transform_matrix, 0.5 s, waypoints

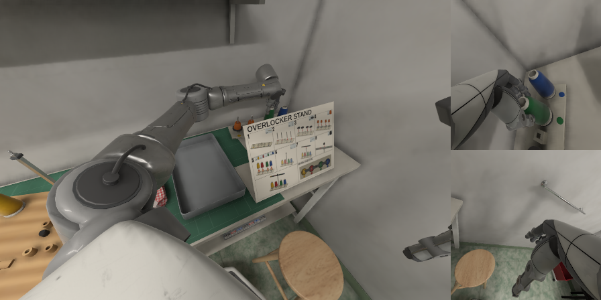R 350 -161 322, 0 0 -100, 54 -84 0, 104, tips 9 -10 133, 25 112 135, 7 113 135, -11 113 131. L 859 323 127, 1 2 -100, -100 -1 -1, 38, tips 14 -23 134, 26 -78 135, 6 -77 136, -11 -47 60. Base. Camera 120 52 553, 56 45 -70, 62 -78 0
right matrix: 0.842 0.540 0.002 0.350 0.540 -0.842 0.000 -0.161 0.002 0.001 -1.000 0.322; gripper: 0.104; thumb: 0.009 -0.010 0.133; index: 0.025 0.112 0.135; middle: 0.007 0.113 0.135; ring: -0.011 0.113 0.131
left matrix: 0.006 -1.000 0.009 0.859 -1.000 -0.006 0.021 0.323 -0.021 -0.009 -1.000 0.127; gripper: 0.038; thumb: 0.014 -0.023 0.134; index: 0.026 -0.078 0.135; middle: 0.006 -0.077 0.136; ring: -0.011 -0.047 0.060
base: 0.000 0.000 0.000

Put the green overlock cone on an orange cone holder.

right matrix: 0.842 0.540 0.003 0.349 0.540 -0.842 0.000 -0.161 0.003 0.001 -1.000 0.322
left matrix: 0.007 -1.000 0.009 0.859 -1.000 -0.006 0.021 0.323 -0.021 -0.009 -1.000 0.122; gripper: 0.040; middle: 0.007 -0.078 0.136
